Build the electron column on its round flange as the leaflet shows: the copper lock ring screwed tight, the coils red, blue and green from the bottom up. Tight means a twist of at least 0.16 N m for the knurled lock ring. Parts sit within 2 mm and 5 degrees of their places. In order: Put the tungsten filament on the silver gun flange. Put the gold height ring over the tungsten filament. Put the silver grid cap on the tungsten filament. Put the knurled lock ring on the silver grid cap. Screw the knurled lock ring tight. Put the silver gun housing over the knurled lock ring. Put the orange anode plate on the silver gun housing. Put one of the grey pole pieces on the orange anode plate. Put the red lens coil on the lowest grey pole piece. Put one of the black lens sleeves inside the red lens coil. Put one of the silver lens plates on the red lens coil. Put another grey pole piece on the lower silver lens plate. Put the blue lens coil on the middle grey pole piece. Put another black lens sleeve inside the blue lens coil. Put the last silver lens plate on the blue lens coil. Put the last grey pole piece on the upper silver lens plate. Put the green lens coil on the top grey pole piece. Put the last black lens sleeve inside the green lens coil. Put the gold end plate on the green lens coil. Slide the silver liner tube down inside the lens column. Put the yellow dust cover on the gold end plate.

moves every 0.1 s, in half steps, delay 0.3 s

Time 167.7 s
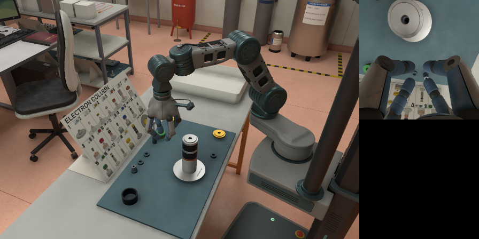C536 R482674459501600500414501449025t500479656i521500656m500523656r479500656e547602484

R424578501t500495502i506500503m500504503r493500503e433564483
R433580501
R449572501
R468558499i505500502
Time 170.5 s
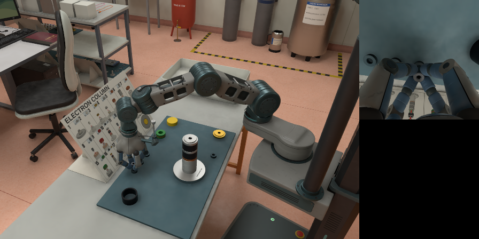C536 R456706459500600500414500449014t500483656i516500657m500516657r484500657e525621478

R576416499e572448522
R581420501
R585424499
R587430498
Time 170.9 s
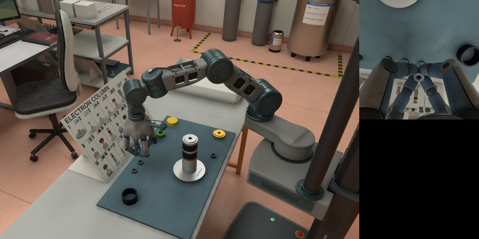C536 R467688459499600500414499449014t500483656i516500657m500516657r484500657e538609481

R592434500
R595440501
R598446499
R594462499
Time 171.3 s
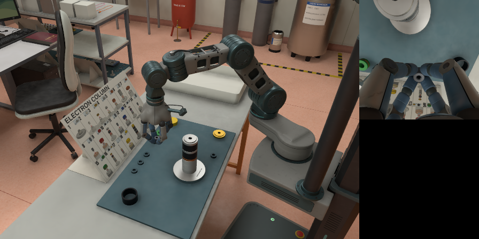C536 R485672459499600500414499449014t500483656i516500657m500516657r484500657e555599486

R585482499
R561506500
R533524499
R513528500
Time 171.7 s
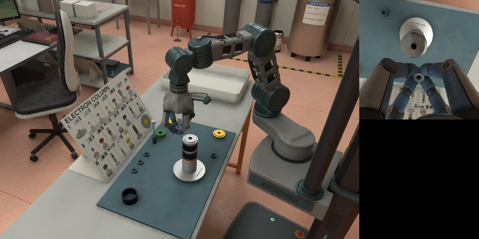C536 R504663459499600500414499449014t500483656i516500657m500516657r484500657e571592491

R504516500
hold
hold
hold
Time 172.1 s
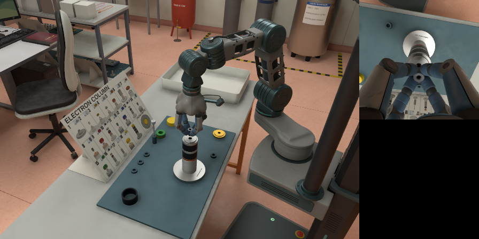C536 R511667459500600500414500449014t500483656i516500657m500516657r484500657e574591492

R500508500
R500518500
R500522500
R500516500
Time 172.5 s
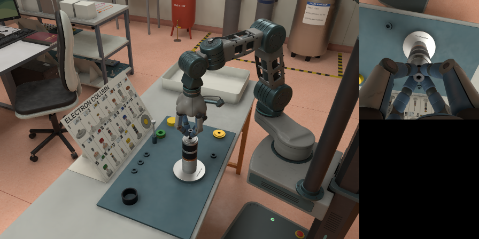C536 R511667459500600500414500449014t500483656i516500657m500516657r484500657e574591492

R500508500
hold
hold
R500502500t500506497i489500494m500490495r512500494
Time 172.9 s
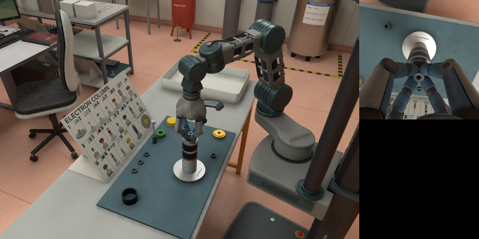C536 R511671459500600500414500449014t500483656i516500657m500516657r484500657e573592492

Rt500502499i496500498m500496498r504500498
Rt500499500i501500500m500501500r499500500
Rt500497500i503500500m500503500r497500500
Rt500495500i505500500m500505500r495500500
Rt500482500i519500499m500518499r482500499
Rt500476501i525500500m500525500r475500500
Rt500482501i520500500m500520500r480500500
hold
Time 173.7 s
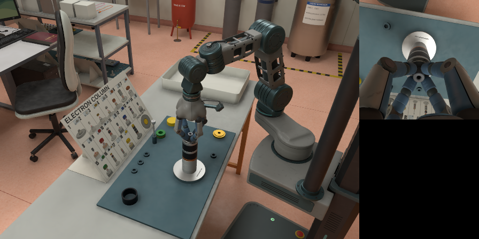C536 R511671458500600500414500449023t500478657i521500657m500520657r479500658e573592491

hold
R500496500i501500500r499500500
R500482500
R499466503
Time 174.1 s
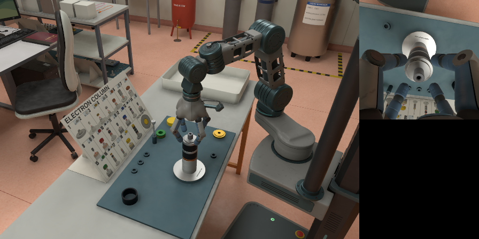C536 R511671458500600500414500449066t500457658i543500657m500543657r457500658e573592491

R496460506
R491462518500498500500
R479472542500496500500
R465482567
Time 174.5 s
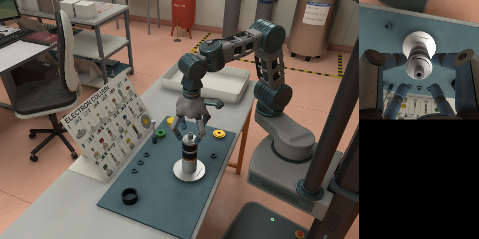C536 R511666459500600500414500449067t500457658i543500657m500543657r457500658e574591492

R456488585500498500500
R453490592
R452492594500496500500
R453494596
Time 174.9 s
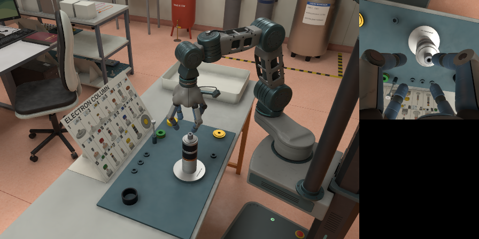C536 R505661469500600500415500448067t500457658i543500657m500543657r457500658e572592495

R451498597501498502500e465520524
R450500595503498501500e462524522
R452508594
R453520592501498502500
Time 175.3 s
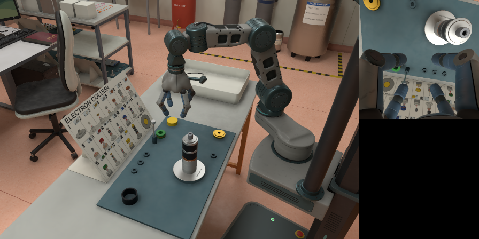C536 R496660489500600499416500446067t500457658i543500657m500543657r457500658e566594500

R458540580501498502500
R465560567501496502500
R474582547
R483596529501498502500
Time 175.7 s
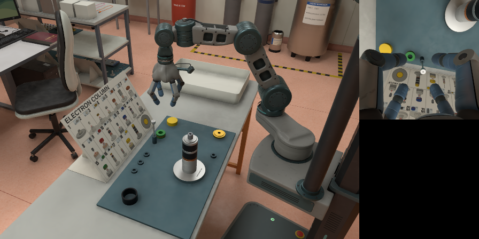C536 R486662509500600500417500444067t500457658i543500657m500543657r457500658e557600506

R492604515501498502500
R496606506
R498602501501498502500e485532506
R499592498e487534505
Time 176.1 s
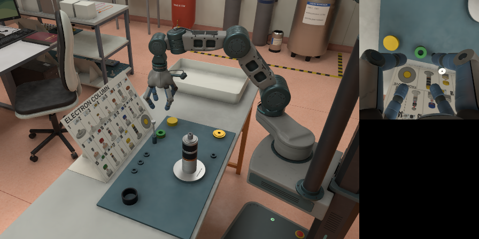C536 R481680518500600499418500442067t500457658i543500657m500543657r457500658e551605509

R501574497501498502500
R501554497500498500500
R501530497500498500500
R500510500
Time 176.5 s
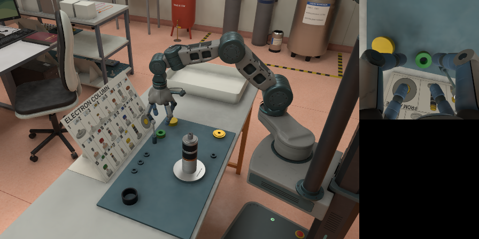C536 R481700519500600500419500441067t500457658i543500657m500543657r457500658e548612510

hold
hold
hold
R500514500
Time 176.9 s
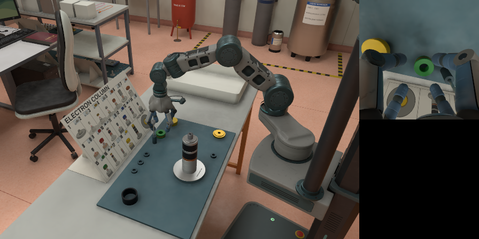C536 R481705519500600500420500440067t500457658i543500657m500543657r457500658e547613511

R500528500
R500538500
R499538498
R502532499
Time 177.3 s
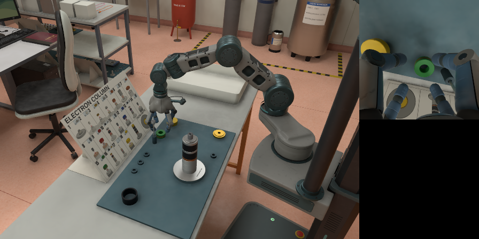C536 R481708519500600500420500440067t500457658i543500657m500543657r457500658e546614511

R500522500
R500512500
hold
hold
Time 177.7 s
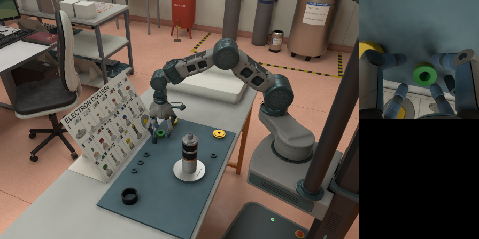C536 R481715519500600500420500440067t500457658i543500657m500543657r457500658e545616511

Rt500506500i495500500m500496500r505500500
hold
Rt500506500i495500500m500496500r505500500
Rt500506500i495500500m500501500r505500500
Rt500506500i495500500m500501500r505500500
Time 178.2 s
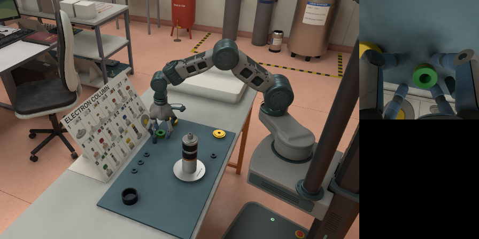C536 R481715518500600500420500440063t500460658i541500657m500542657r459500658e544617511

Rt500506500i495500500r505500500
Rt500506500i495500500r505500500
Rt500506500i495500500r505500500
Rt500506500i501500500r505500500
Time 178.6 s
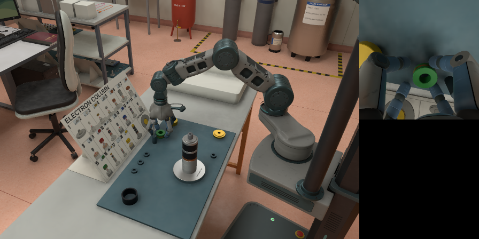C536 R481715518500600500420500440055t500468658i535500657m500542657r465500658e544617511

Rt500506500i501500500r505500500
Rt500506500r505500500
Rt500506500r505500500
Rt500506500r505500500
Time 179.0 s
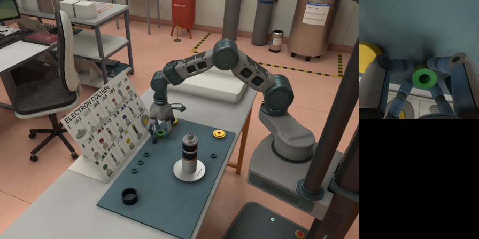C536 R481715518500600500420500440048t500475658i533500658m500542657r471500658e544617511

Rt500506500r505500500
Rt500500499r505500500
Rt500504498i494500498m500494499r505500498
Rt500508495i487500495m500486496r511500494
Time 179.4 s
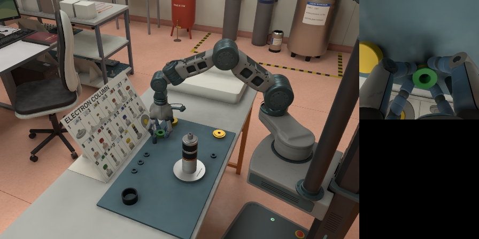C536 R481715519500600500420500441041t500482658i534500658m500542657r476500658e544617511

Rt500510496i486500495m500485496r512500494
Rm500485496
hold
hold
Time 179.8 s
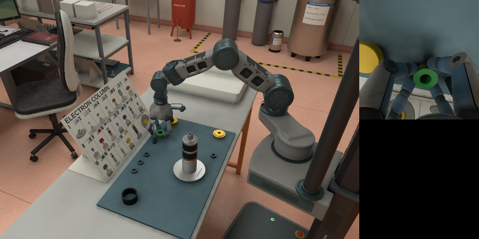C536 R481715519500600500420500440039t500484657i532500657m500541657r479500657e544617511

R500482500
R500462500
R500436500
R502418499i487501495m500484495r511501494
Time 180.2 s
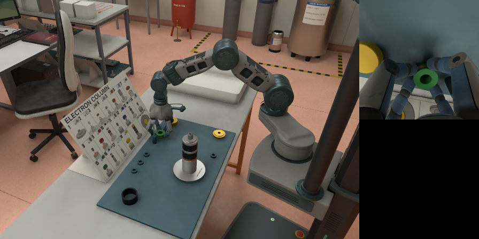C536 R481715518500600500420500440038t500484657i532500657m500541657r479500657e545616511

R501402497t500508496i484501495m500480494r511501495
R504394495t500507496i482501493r510501495
R508394489i480501492m501478493r509501496
R512396480i481502493m501478493r507502497e526472489
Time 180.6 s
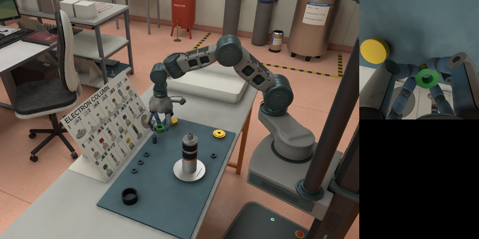C536 R481701518500600500420500440037t500487656i532500657m500543658r483500655e549610510

R518400466t500502499i482502493m501478493r507500496e528474485
R526408455t500505497i484503493m501478493
R536422439i484503493m501478493
R542438424i484503494
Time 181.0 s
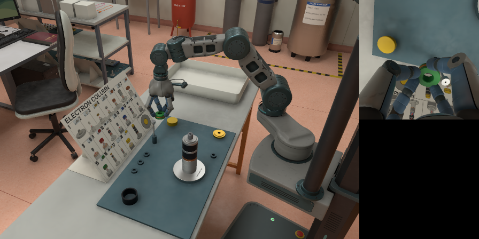C536 R483679515500600500420500440034t500490654i531500657m500543658r488500653e555603507

R547452415i484503494
R551464411i484503494
R552476408i484504493
R553484406i484504493
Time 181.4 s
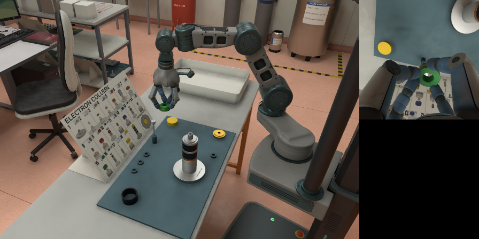C536 R490664502499600500420500441033t500491654i531500657m500543658r488500653e564596502

R553492406i484504494
R553498406i484504494m499478493
R551506411i484504494m499478493
R546512418i484505494m499478493
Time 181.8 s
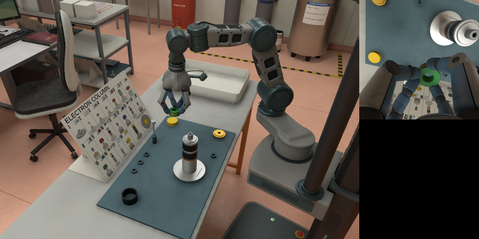C536 R501659483499600500420500441033t500491654i531500657m500543658r488500653e573592497

R533518441i484505494m499478493
R519520463i484505494m498478493
R510514484i484505494m498478493
Ri484506494m498478493
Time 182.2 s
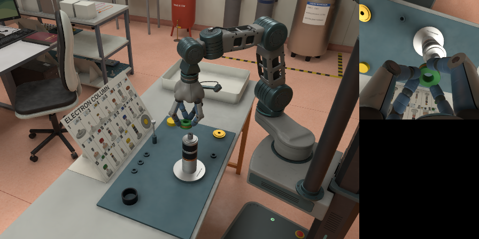C536 R511661465499600500420500441033t500491654i531500657m500543658r488500653e577590494

Ri484506494m498478493
Ri484506494m498478493
Ri484506494m497478493
Ri484506494m497478493
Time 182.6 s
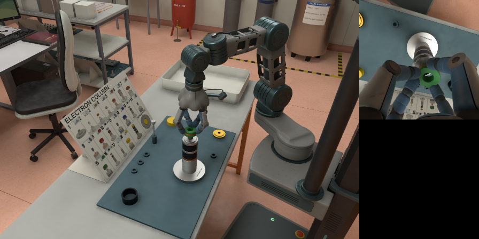C536 R513663462500600500420500440033t500491654i531500657m500543658r488500653e577590494

R500496500i484506494m497478493
R498494501502500499500i484506494m497478493
R500494500508500498500i484506494m497478493
R501496502513500498500i485506494m497478493
R500496500516500496500i485507494m497478493
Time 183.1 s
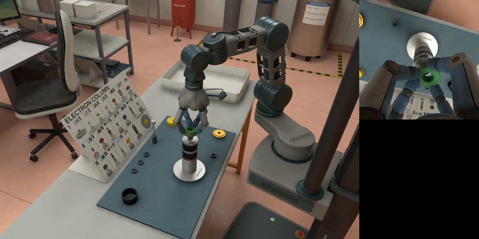C536 R513663462500600500420500440033t500491654i531500657m500543658r488500653e577590494

R503496501516500496500i485507494m496478493
R502498499513500498500i485507494m496478493
R504498500508500498500i485507494m496477493
Ri485507494m496477493
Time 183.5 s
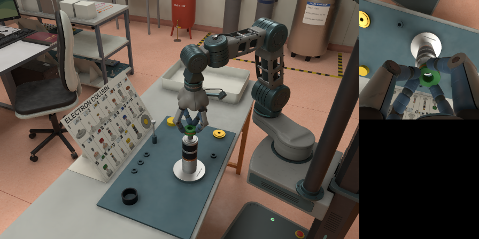C536 R513662462502600508420507441033t500491654i531500657m500543658r488500653e573590489

Ri485507494m496477493
R500500500503500501500i485507494m496477492
R500500500i486507494m496477492
Ri486507495m496477493
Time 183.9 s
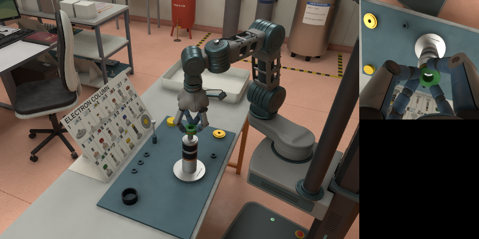C536 R513661462504599513420511441033t500491654i531500657m500543658r488500653e572590487

Ri486507495m495478493
Ri486507495m495478493
R500504500i486507494m495478492
R501512502i486507494m495478492
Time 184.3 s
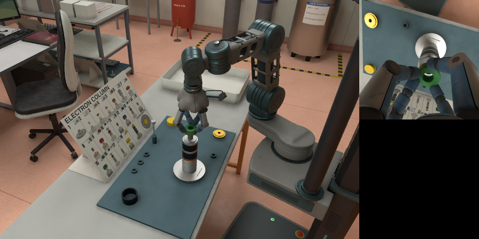C536 R513661462503599514420511441033t500491654i532500657m500543658r488500652e571590486

R501520502i486507495m495478493
R502522499i486507495m495478493
R502522499i486507495m495478493
R500520500i486507495m495478493e503510501
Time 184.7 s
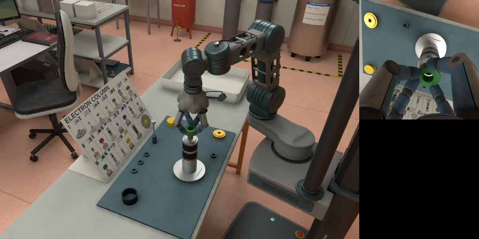C536 R513663463503599514420511441033t500491654i532500657m500543657r488500652e572590487

R501516502i486507495m494478493
Ri486507495m494478493
Ri486507495m494478493
Ri486507495m494478493
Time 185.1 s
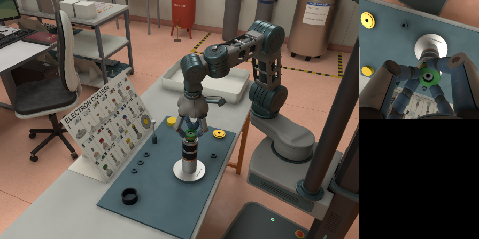C536 R513668462503599514420511441033t500491653i532500657m500543657r488500652e572592487

R502498499i486507495m494478493
R502500499499500498500t500503498i490503496m497483495r504500497
Rt500501500i497502499m498494499r502500499
R501498502t500499500i501500500m500501500r499500500
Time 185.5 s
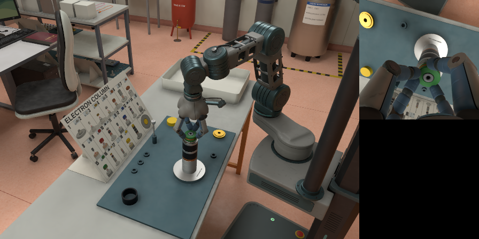C536 R513669463503599514420511441033t500491653i532500657m500543657r488500652e572592487

Rt500497500i503500500m500503500r497500500
Rt500495500i505500500m500504500r495500500
Rt500474502i517500499m500516499r478500503
Rt500468503i519500499m500523499r471500504
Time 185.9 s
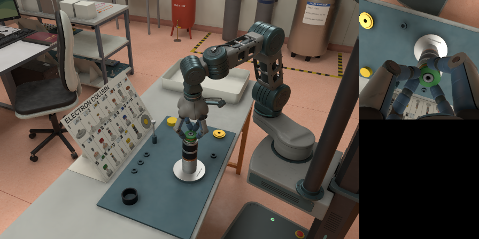C536 R513668463504599514420511441036t500490654i534500658m500545658r487500653e572592487

Rt500473503i511500500m500515500r474500504
Rt500486501i501500500m500502500
Ri497500500m500493500r492500501
Rm500490500
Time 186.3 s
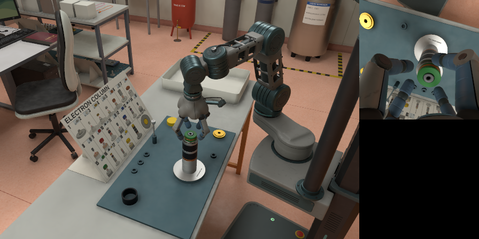C536 R513668463504599514420511441081t500462657i550500657m500563657r464500656e572592487

Rt500499500m500490500
R500496500m500490500
R500480500496500502500m500491500
R500462500493500504500
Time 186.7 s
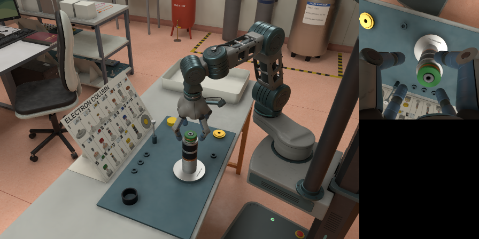C536 R513668463504599514420511441085t500453657i548500657m500557657r453500657e572592487

R494446496490500503500m500497500
R481442489490500503500t500504500i495500500m500495500r505500500
R460462474492500502500m500495500
R439488459492500502500t500504500i495500500m500495500r505500500
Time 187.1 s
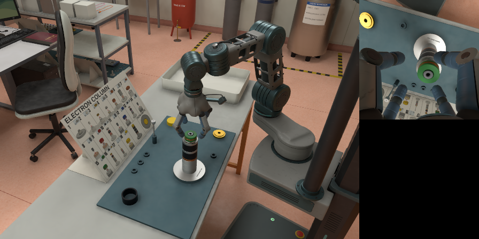C536 R513663462502599510420508441076t500453657i548500657m500548658r453500657e574591489

R422518448489500501500t500501500i498500500m500498500r502500500
R415540444490500503500t500505499i492500498m500492498r508500498
R417554448t500502500i497500499m500496499r503500499
R418558445496500502500t500506499i491500498m500490498r510500498
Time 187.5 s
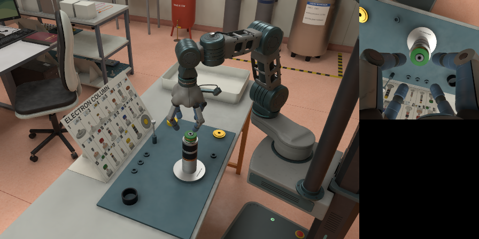C536 R503657456501600504420503441067t500457657i543500657m500543658r458500657e564595485

R418564445t500499501i502500501m500502501r497500501
R420568449m500504501
R424572449
R426576448
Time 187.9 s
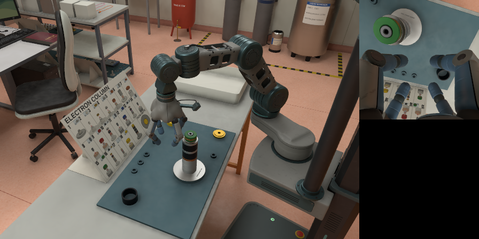C536 R486667445501600501420501441055t500462657i537500656m500536656r465500656e547605477

R428578451
R429580453e438568453
R435582457e440566452
R444582461e451560458
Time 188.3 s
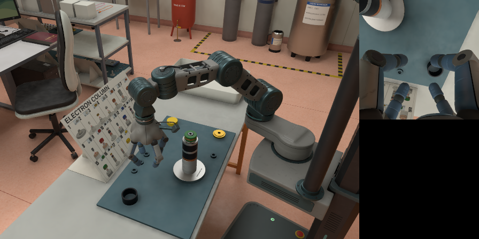C536 R470682434501600500420501441063t500459658i541500657m500541657r460500657e532616467

R461568473
R479552486
R493528495
hold
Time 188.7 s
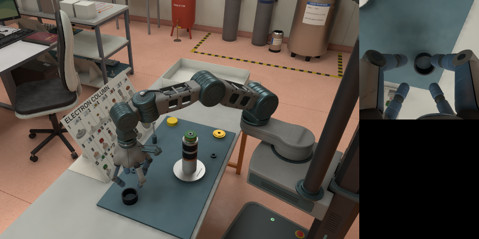C536 R458699426501600500420501441063t500459658i541500657m500541657r459500657e521628458

hold
hold
hold
R498514501
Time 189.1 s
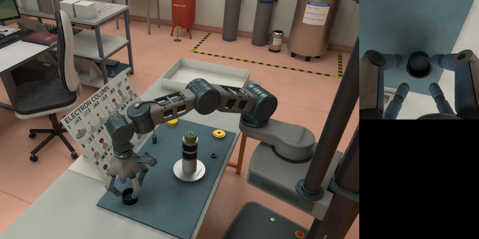C536 R456704425500600500420500441063t500459658i541500657m500541657r459500657e520630457

R498528501
R498538501
R500540500t500505500i496500500m500496500r504500500
R500532500
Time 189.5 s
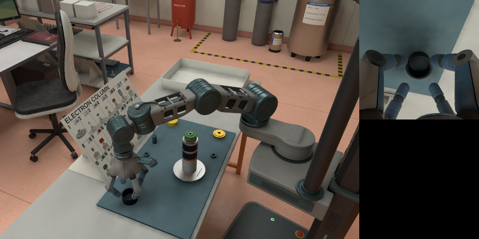C536 R456706425500600500420500441063t500459658i541500657m500541657r459500657e519631457

R500524500t500505500i496500500m500496500r504500500
R500512500t500501500i496500500m500496500r504500500
Ri501500500m500496500r504500500
R500500500t500504499i496500499m500496499r504500499
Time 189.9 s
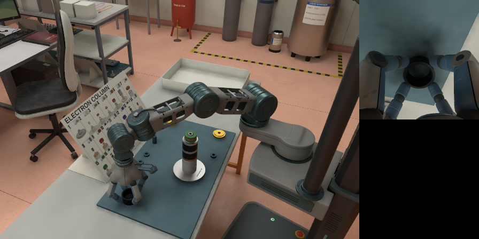C536 R456713425500600500420500441055t500463658i537500657m500538657r463500657e519634457

Rt500509497i489500496m500489496r511500496
Rt500514495i481500493m500483493r517500493
Rm500482493r518500493
hold
R501490502i483500494m500483494r517500494
R504476503
R516454510
